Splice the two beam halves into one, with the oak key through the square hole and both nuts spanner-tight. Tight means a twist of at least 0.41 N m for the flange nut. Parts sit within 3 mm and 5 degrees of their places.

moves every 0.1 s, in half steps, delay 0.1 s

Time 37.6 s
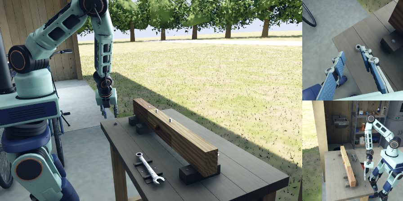C517 R439606536494581558600501509042e453475451

R516542533
R515542535
R511536529
R505530521
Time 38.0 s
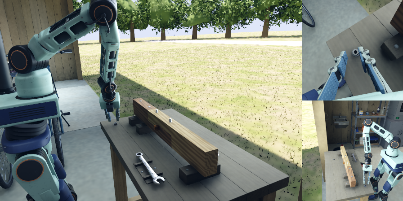C517 R442614543494581559600501509032e460483458

R502520511
R500512506
hold
R499502502
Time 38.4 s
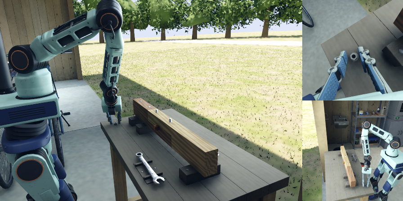C517 R443619546494581558600501509032e462487463

hold
R500500500500502500468
hold
hold
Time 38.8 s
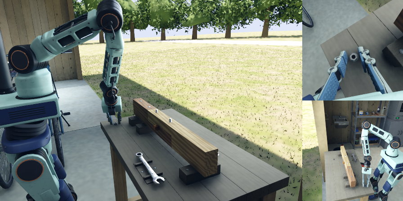C517 R443619546495581558600501508032e462487463

hold
hold
hold
hold
